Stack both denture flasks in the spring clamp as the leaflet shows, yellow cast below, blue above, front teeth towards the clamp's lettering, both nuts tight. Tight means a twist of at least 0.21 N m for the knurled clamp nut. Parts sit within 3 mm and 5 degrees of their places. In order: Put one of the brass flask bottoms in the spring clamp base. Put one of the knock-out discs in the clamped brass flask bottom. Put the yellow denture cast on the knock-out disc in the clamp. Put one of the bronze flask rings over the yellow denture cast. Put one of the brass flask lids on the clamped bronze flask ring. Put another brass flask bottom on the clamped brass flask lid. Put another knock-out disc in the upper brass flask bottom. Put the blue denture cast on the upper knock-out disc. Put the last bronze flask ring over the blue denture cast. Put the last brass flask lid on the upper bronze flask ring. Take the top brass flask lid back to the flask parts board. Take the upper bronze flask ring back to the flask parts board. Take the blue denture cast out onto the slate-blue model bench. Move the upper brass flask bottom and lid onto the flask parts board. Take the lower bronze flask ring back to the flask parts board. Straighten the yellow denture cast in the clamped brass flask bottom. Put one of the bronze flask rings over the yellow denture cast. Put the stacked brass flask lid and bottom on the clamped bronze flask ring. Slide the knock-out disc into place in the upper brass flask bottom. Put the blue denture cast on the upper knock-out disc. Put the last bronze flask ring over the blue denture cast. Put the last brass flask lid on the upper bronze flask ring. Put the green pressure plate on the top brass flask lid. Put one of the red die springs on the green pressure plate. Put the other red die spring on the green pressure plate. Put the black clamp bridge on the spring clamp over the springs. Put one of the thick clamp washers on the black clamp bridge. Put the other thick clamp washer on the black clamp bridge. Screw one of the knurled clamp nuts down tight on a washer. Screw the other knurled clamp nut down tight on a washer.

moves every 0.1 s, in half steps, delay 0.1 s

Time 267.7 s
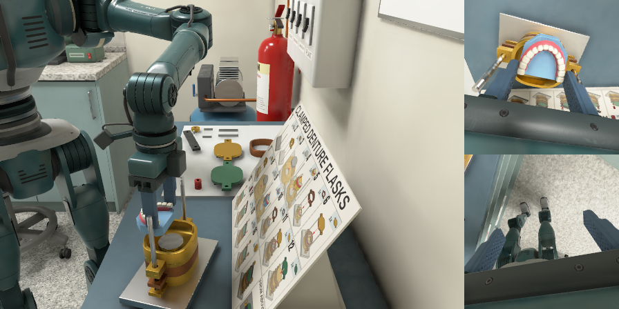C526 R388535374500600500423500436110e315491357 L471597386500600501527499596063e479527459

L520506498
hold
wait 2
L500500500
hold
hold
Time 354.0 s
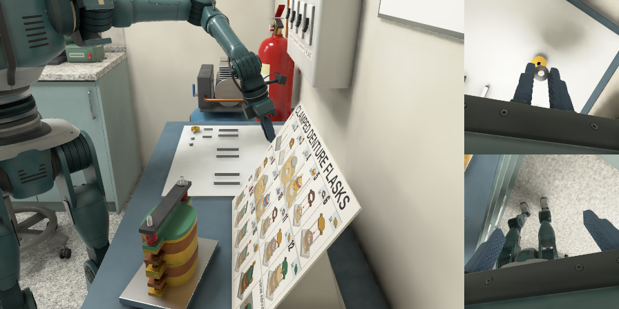C526 R388535374500600500423500436110e315491357 L527603488533594509525500403020e477521546

L455470411
L455470411e529512446
L454472412e529506437
L455472411e527512434
L452474410e524518426
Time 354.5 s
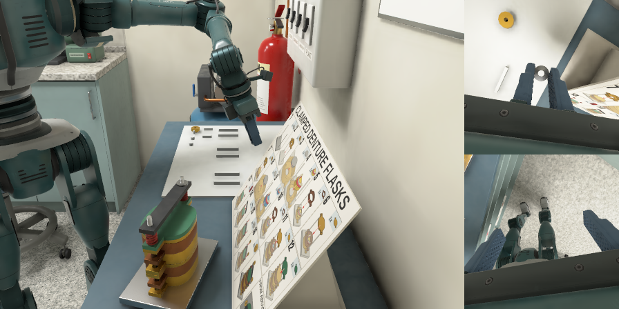C526 R388534374500600500423500436110e315491357 L515595463534594508525500403020e485525532

L454474409e523510419
L454474409e519506414
L454474409
L454474409
L455476411
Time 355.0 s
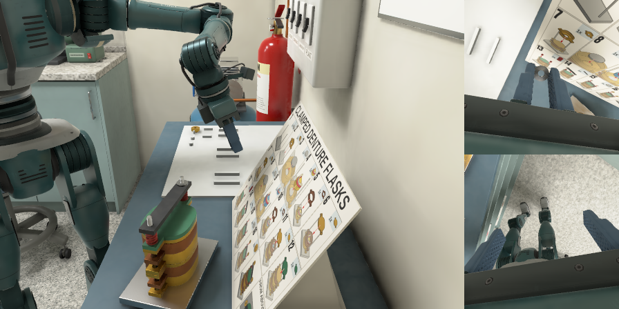C526 R388534374500600500423500436110e315491357 L502587437534594509525500403020e490528509

L454478409
L454478409
L453478408
L453480408
L454482406
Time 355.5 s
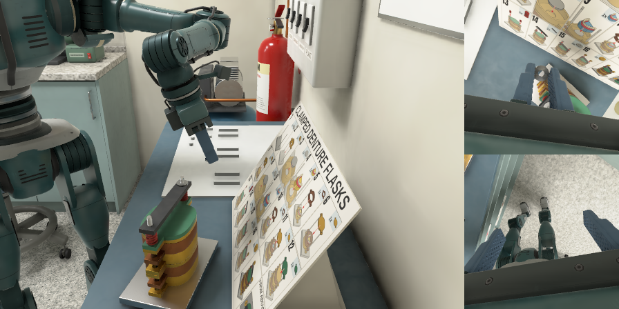C526 R388535374500600500423500436110e315491357 L489581411534594509525500403020e488529482

L454484406499500501500
L453486408
L453490408500502500500
L454496406500502500500
L457506412
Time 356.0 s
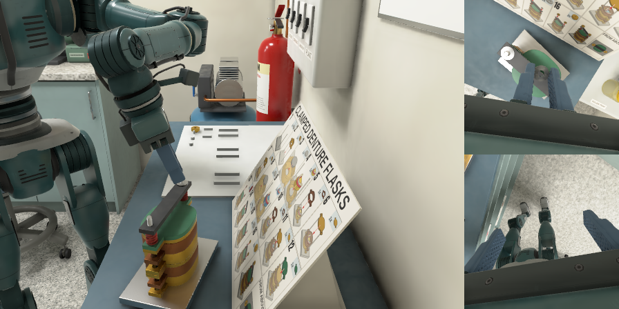C526 R388534374500600500423500436110e315491357 L476577385533594509525501403020e476527456

L463516425
L478522452
L490522477
L499514493
L501506499
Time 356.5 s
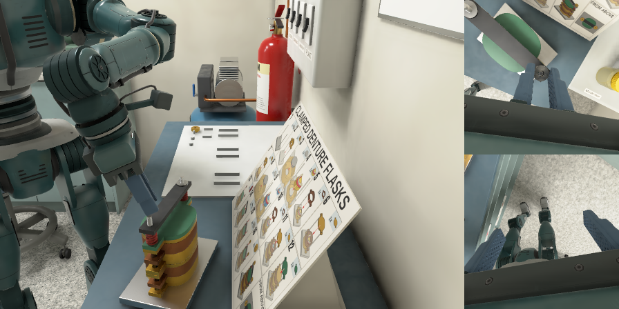C526 R388535374500600500423500436110e315491357 L469582371533594508525500403020e461527441

hold
hold
L497502500
L493502498500500497500
L493506498
L497510500
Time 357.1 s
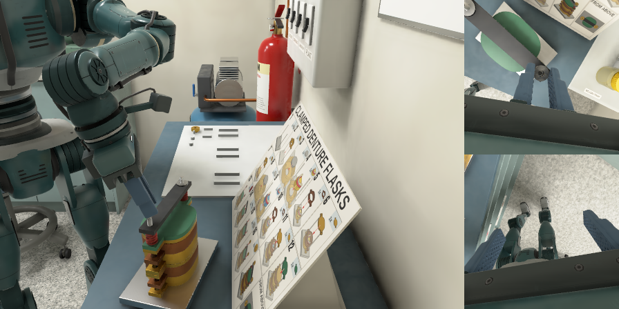C526 R388535374500600500423500436110e315491357 L469582370534594508524500403020e461528440

L500510500
L503508500
L500510500
L500512500
L500514500
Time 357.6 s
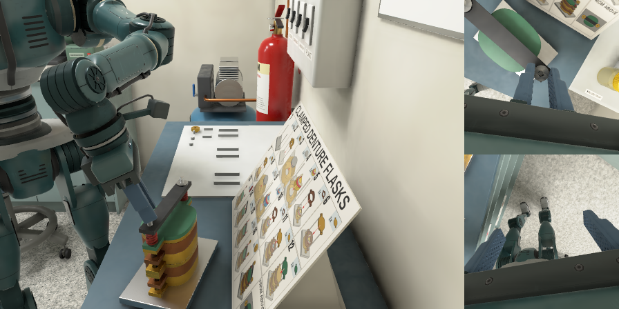C526 R388535374500600500423500436110e315491357 L469585370535593508524500403020e460529440

L500516500
L500514500
L500508500
L500504500
hold
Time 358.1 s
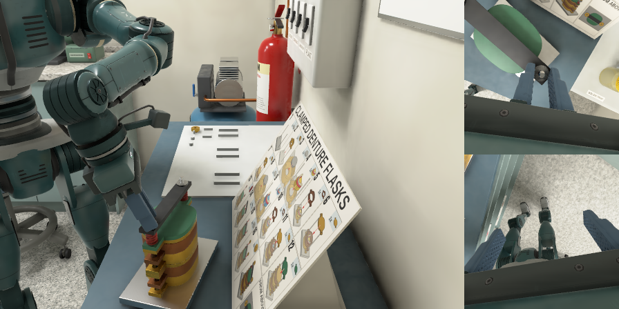C526 R388535374500600500423500436110e315491357 L469588370535593508524499403020e460531440

hold
L500502500500498500510
L500502500500498500508
hold
hold
L501500499
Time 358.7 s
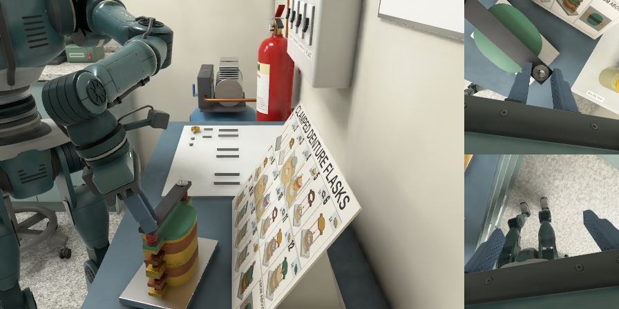C526 R388535374500600500423500436110e315491357 L468588370535593508525499403028e460531440

L503490500
L503474503
L508452517500502503500
L517438533498502504500
L530446556498500504500
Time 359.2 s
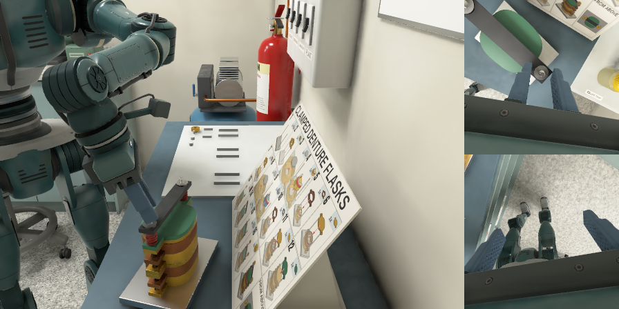C526 R388535374500600500423500436110e315491357 L469583372534594508525500403028e462528442

L541464579500500506500
L548482590498500507500
L549496591498500507500
L547508592501498507500
L546516591500498508500
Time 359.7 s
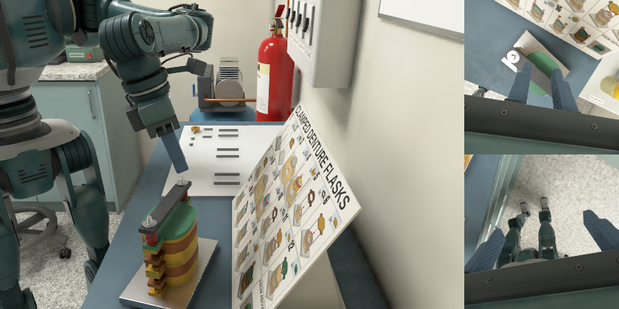C526 R388535374500600500423500436110e315491357 L480574393529596506524499403028e481526463

L546518591500500508500
L546522591500500508500
L546524588498500507500
L545526587498500507500e515500598
L545528587500500508500e508496597
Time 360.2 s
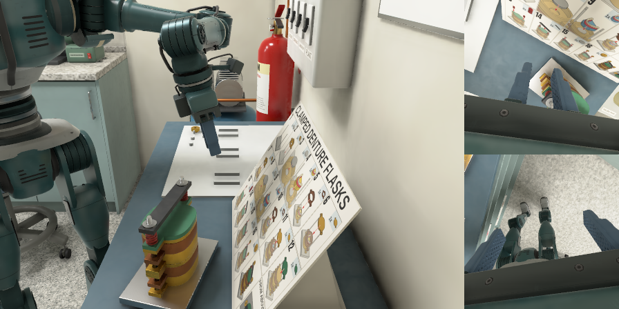C526 R388535374500600500423500436110e315491357 L493579418522598505525499403028e490529490

L545530587498500510500
L545532587498500510500
L545534587498500507500
L542534584498500507500
L544536582498500507500
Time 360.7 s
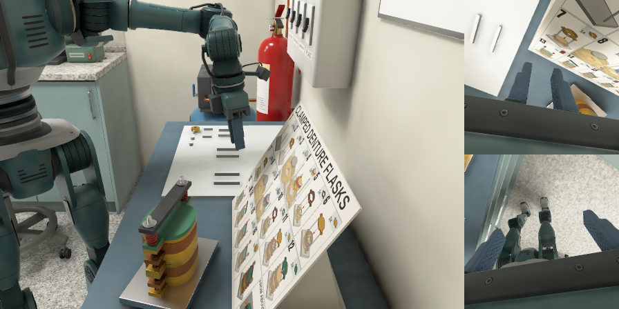C526 R388535374500600500423500436110e315491357 L505588443513599503525500403028e489529516

L545538584498500507500
L545538584500500508500
L545540584498500507500
L544542582498500507500
L542544581498500507500
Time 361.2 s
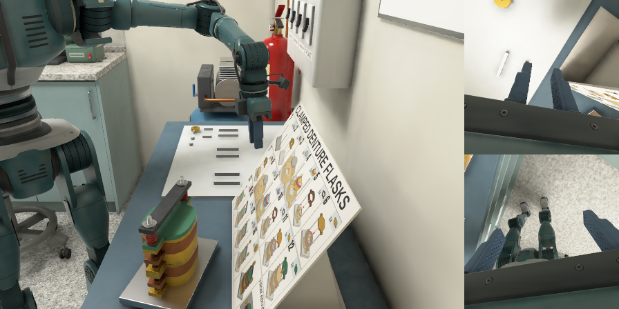C526 R388535374500600500423500436110e315491357 L517599467506600501524500403028e484527533

L542546578498500504500
L538546571498500504500
L533542559498498504500
L522534542
L512524522500500500500
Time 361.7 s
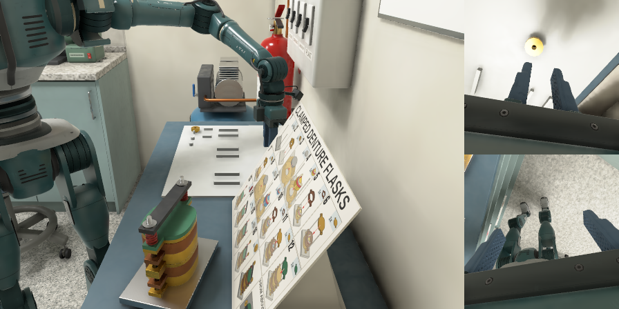C526 R388535374500600500423500436110e315491357 L528611487500600500525500403028e481526539

L505512509
hold
hold
hold
L500506500500500500518
L500514500
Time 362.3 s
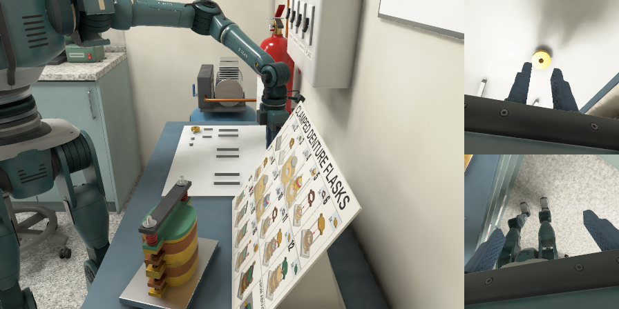C526 R388535374500600500423500436110e315491357 L529614491500600500525500403028e481527539

L499522501
L499526501
L500530500
L500532500
L500528500
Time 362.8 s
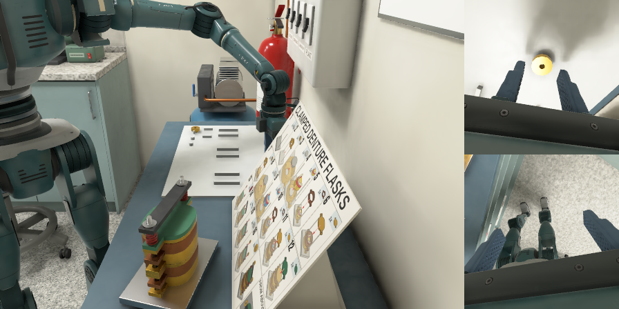C526 R388535374500600500423500436110e315491357 L529620491500600500525500403046e482529537

L500520500
L500510500
hold
hold
L500500500500500500460
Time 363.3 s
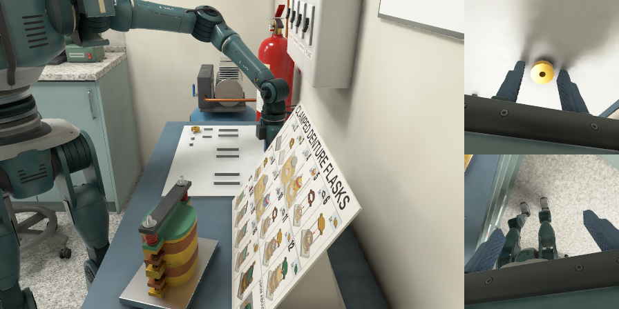C526 R388535374500600500423500436110e315491357 L529625491500600500525500403046e482531535

L500500500500500500460
L500500500500500500460
hold
hold
hold
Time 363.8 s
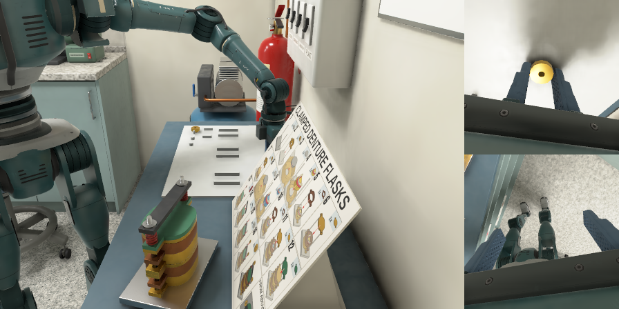C526 R388535374500600500423500436110e315491357 L529625491500600500525500403030e482531535

L500498500
L499488499
L497474494
L487460477
L473448457
L463444439
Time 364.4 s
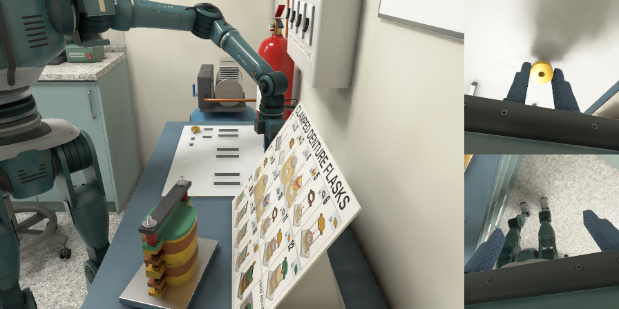C526 R388535374500600500423500436110e315491357 L527618487500600500525500403030e482529537

L457446430
L453450426e512494478
L452452422
L452454422
L452458422
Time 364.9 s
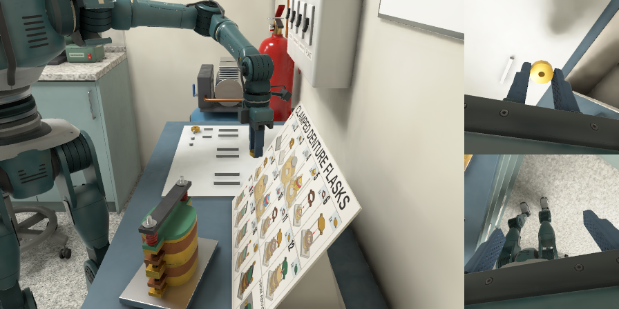C526 R388535374500600500423500436110e315491357 L515604466501600500525500403030e484527533

L452460422
L451458420
L451460420501502501500
L452462419
L451464417
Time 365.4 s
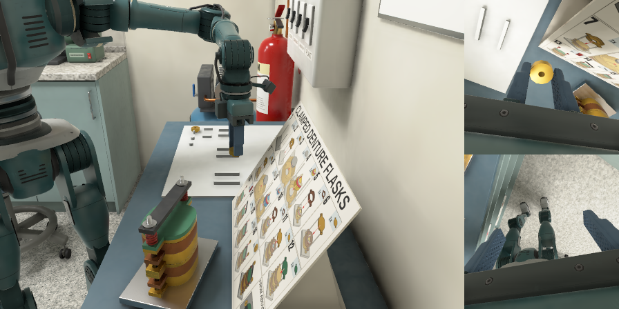C526 R388534374500600500423500436110e315491357 L502592444500600500524500403030e488529519

L449464419e510494425
L449464419e506494421
L451466417e500498418
L451470417
L451472417
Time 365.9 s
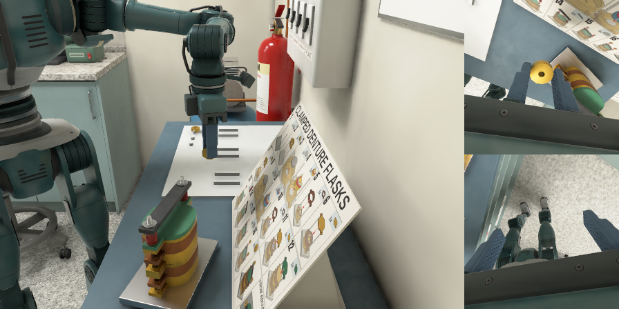C526 R388534374500600500423500436110e315491357 L488583420500600500524500403030e491529498

L453478423499500501500
L459486432
L472496452
L484506474
L493506490
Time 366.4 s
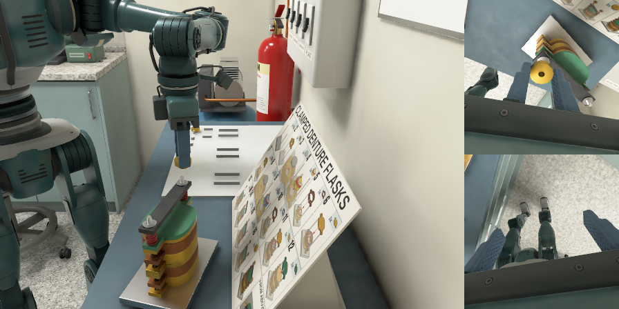C526 R388535374500600500423500436110e315491357 L478579403500600500525500403030e487529478

hold
L500500500
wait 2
L500500500503500497500
L500502500504500496500
L500510500
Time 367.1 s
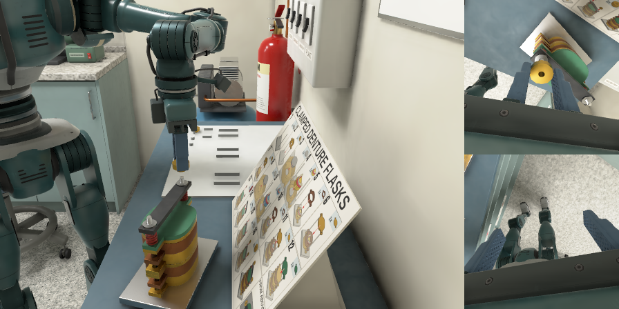C526 R388535374500600500423500436110e315491357 L477580402501600500525500403030e486529476

L500518500
L500518500
L501512499
L500510500
L500508500
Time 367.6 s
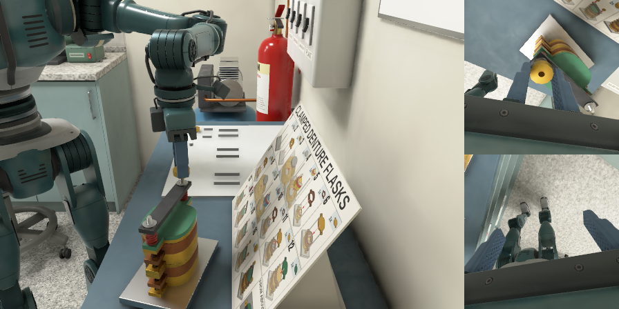C526 R388535374500600500423500436110e315491357 L477583402502600501524501403030e486531476

L500508500
L500508500
L500506500
L500506500
hold
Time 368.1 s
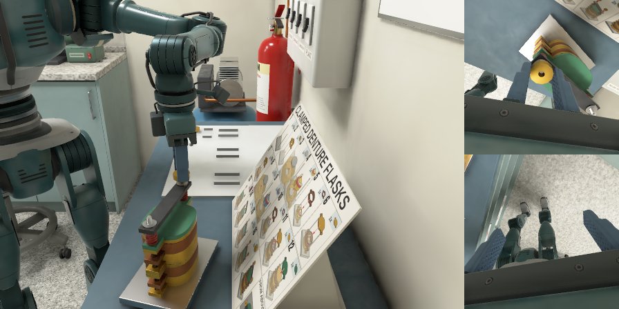C526 R388534374500600500423500436110e315491357 L477585402502600501524501403030e486531476

hold
L500506500500508500500
L500506500500522500500
L500506500500558500500
L500506500500596500500
L500506500503612500500
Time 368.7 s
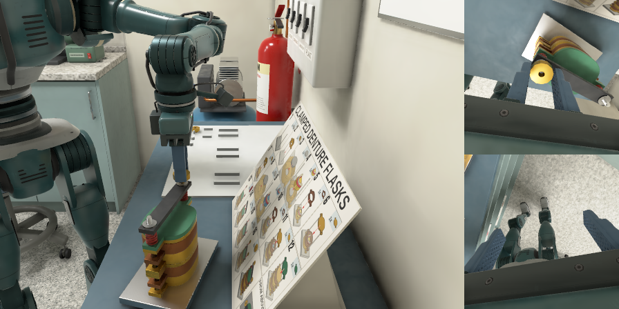C526 R388535374500600500423500436110e315491357 L477585402502600501493501400030e486531476

L500506500503614500500
L500506500500616500500
L500506500501616499500
L500506500501616499500
L500506500503616500500
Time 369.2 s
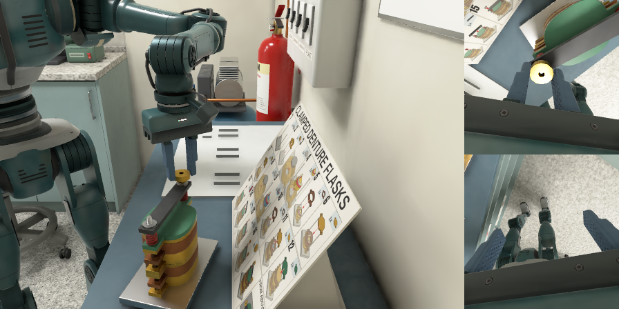C526 R388535374500600500423500436110e315491357 L477585402502600501408502461030e486529476

L500506500503616500500
L500506500501616499500e501490499
L500506500500616500500
L500506500500616500500
L500506500501616499500
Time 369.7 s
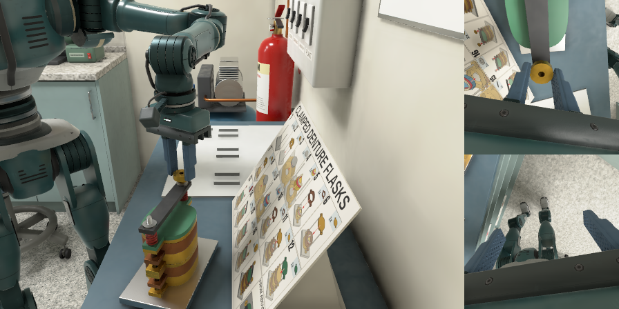C526 R388534374500600500423500436110e315491357 L477585402502600501423501564030e486527476

L500506500503616500500
L500506500503616500500
L500506500500616500500
L500506500501616501500
L500506500503616500500
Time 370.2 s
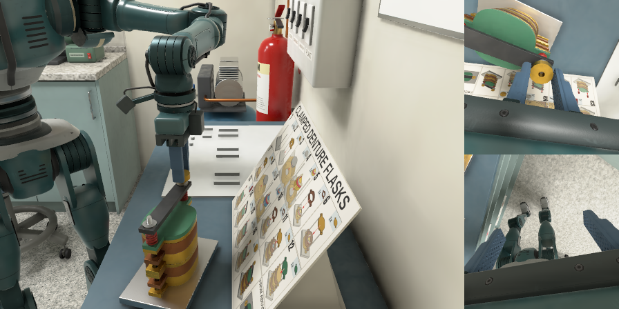C526 R388534374500600500423500436110e315491357 L477585402502600501522499597030e487526476

L500506500501616499500
L500506500501616499500e500490497
L500506500501616499500
L500506500501608499500
L500506500501568499500
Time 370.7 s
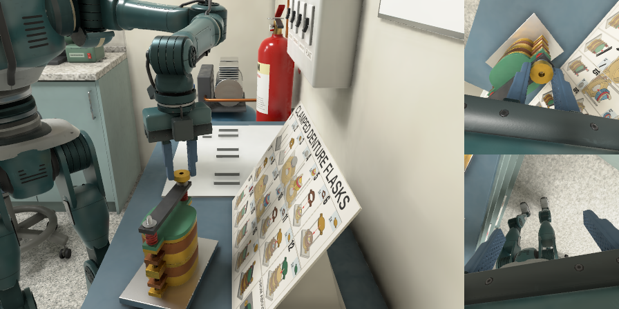C526 R388534374500600500423500436110e315491357 L477586402501600501597498525030e487524476

hold
L500506500501504499500
hold
L500506500501500499510
L500506500501494499508
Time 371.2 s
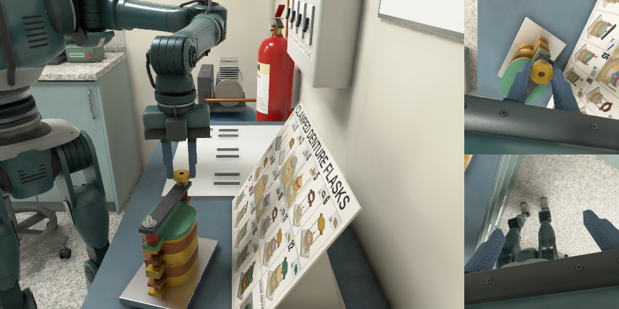C526 R388534374500600500423500436110e315491357 L477586402501600501600499506032e487524476

L500502500500478500500
L500500500500440500500
L500500500500406500500
L500500500499390499500
L500500500499386499500
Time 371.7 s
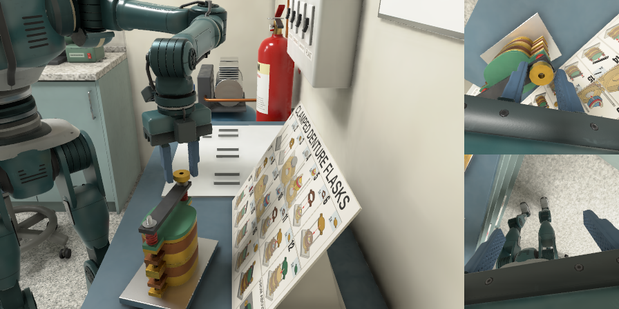C526 R388534374500600500423500436110e315491357 L477586402502600502583498556038e487525475

L500500500500386500500
L500502500499386501500
L500502500497386500500
L500502500500386500500
L500500500500386500500
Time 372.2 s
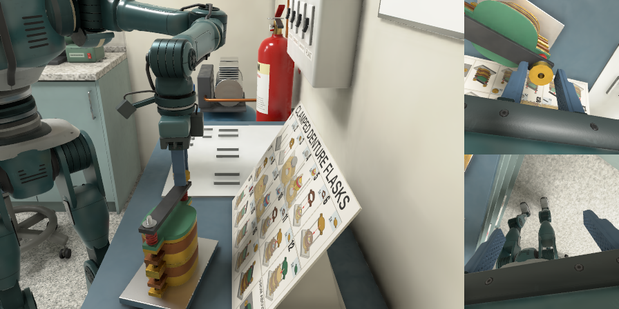C526 R388534374500600500423500436110e315491357 L477587402502600501488499599038e487527476

L499502499500386500500
L500502500499386499500
L500500500499386499500
L500500500499386501500e500500500
L500500500499386501500
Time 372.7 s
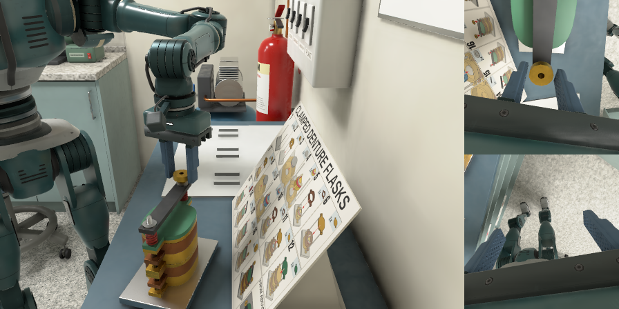C526 R388534374500600500423500436110e315491357 L477587402502600502406501534038e486529475

L501500499499386499500
L500500500499386499500
L500500500500386500500
L500500500500386500500
L500500500500386500500
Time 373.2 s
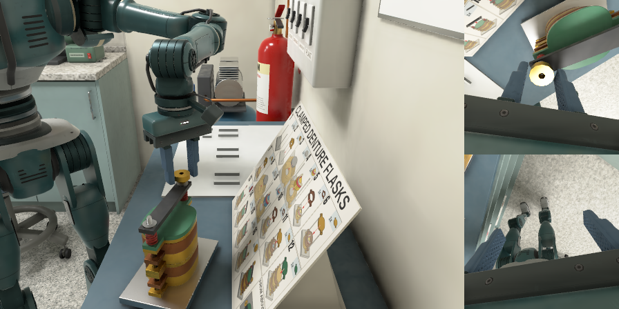C526 R388535374500600500423500436110e315491357 L477587402502600502427502432038e486530476

L500500500500386500500
L500500500499386499500
L500500500499386499500
L501500501499386501500
L500500500499386501500
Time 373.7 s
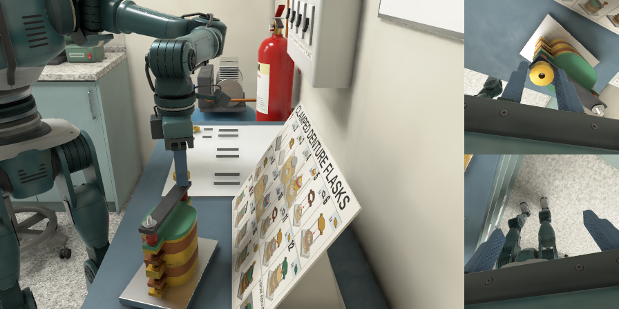C526 R388535374500600500423500436110e315491357 L477587402502600501527501404038e486532476

L500500500500386500500
L500500500500394500500
L500502500500434500500
hold
hold
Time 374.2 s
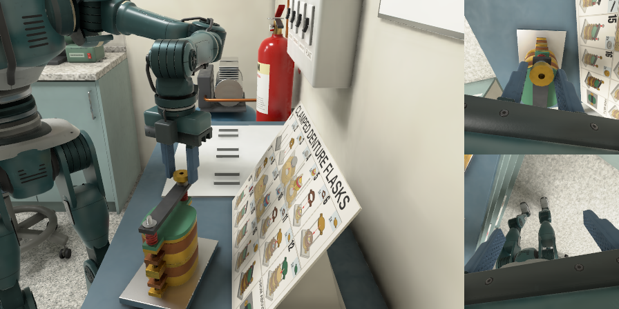C526 R388535374500600500423500436110e315491357 L477587402502600502590499456038e485534476

L500498500500500500500
hold
hold
L500500500500508500462
L500500500500522500500
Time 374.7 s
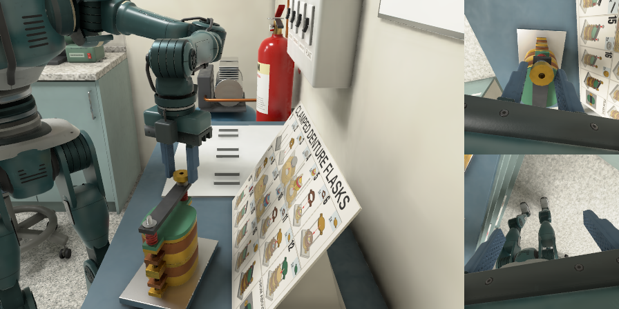C526 R388535374500600500423500436110e315491357 L477587402502600502589499455038e485534476

L500500500500558500500
L500500500500596500500e504484502
L500500500500612500500
L500502500501614499500
L500502500501614499500
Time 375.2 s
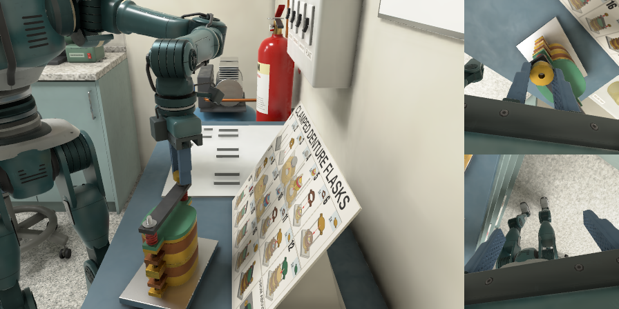C526 R388535374500600500423500436110e315491357 L477587402502600501535501406030e486532476

L500502500503614500500
L500502500503614500500
L500502500501614499500
L500502500500614500500
L500502500503614500500
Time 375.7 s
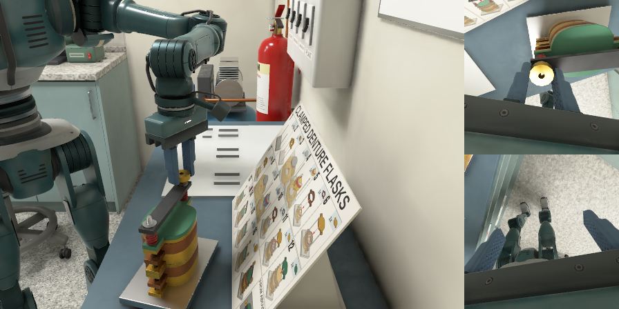C526 R388534374500600500423500436110e315491357 L477587402502600501432502426030e486530476

L500502500501614499500
L500502500500614500500
L500502500501614499500
L500502500501614499500
L500502500500614500500
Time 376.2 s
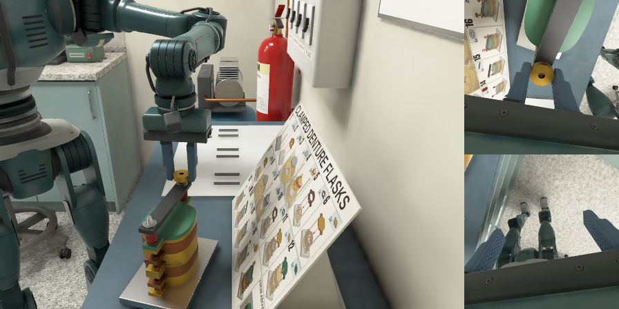C526 R388535374500600500423500436110e315491357 L477587402502600501404501526030e486529476

L500502500500616500500
L500502500501616499500
L500502500503614500500e500488497
L500502500503614500500
L500502500501614501500
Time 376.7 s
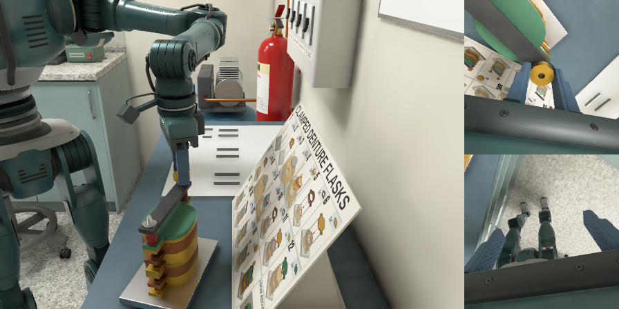C526 R388534374500600500423500436110e315491357 L477587402502600501480499598030e486527475

L500502500501614501500
L500502500501614499500
L500502500501614499500
L500502500501614499500
L500502500503614500500
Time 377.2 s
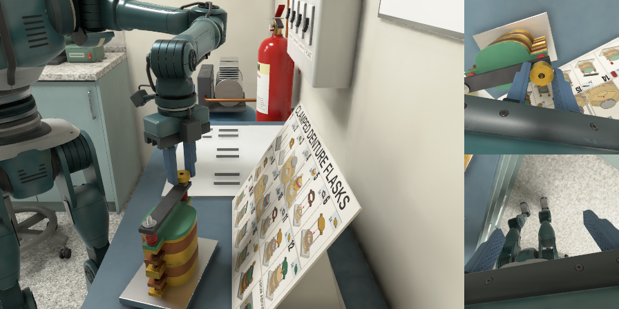C526 R388535374500600500423500436110e315491357 L477587402501600501578498563030e487526476

L500502500501606499500
L500502500501566499500
hold
hold
hold
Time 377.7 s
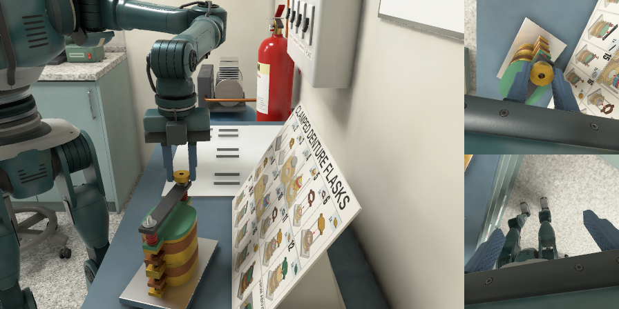C526 R388535374500600500423500436110e315491357 L477587402501600501600499506030e487525475

L500500500500492500510
L500500500500478500508
L500500500501440499500
L500500500500404500500
L499500499499388499500
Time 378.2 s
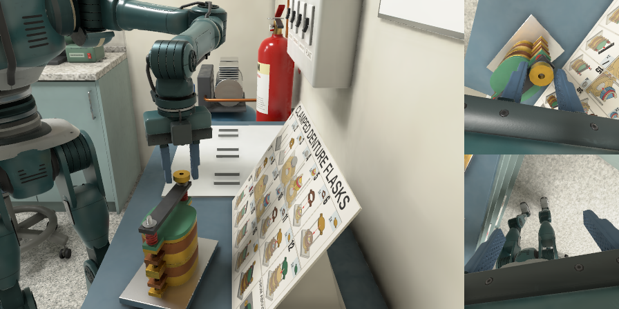C526 R388535374500600500423500436110e315491357 L477587402502600502593498538038e487526475

L500500500499386499500
L500500500500386500500e500498500
L500500500500386500500
L500500500499386499500
L500500500497386500500
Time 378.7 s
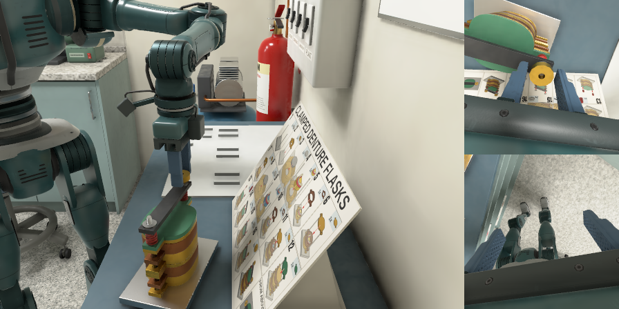C526 R388535374500600500423500436110e315491357 L477587402502600502509498600038e486526475

L500500500497386500500
L500500500500386500500
L500500500500386500500
L500500500500386500500
L500500500500386500500
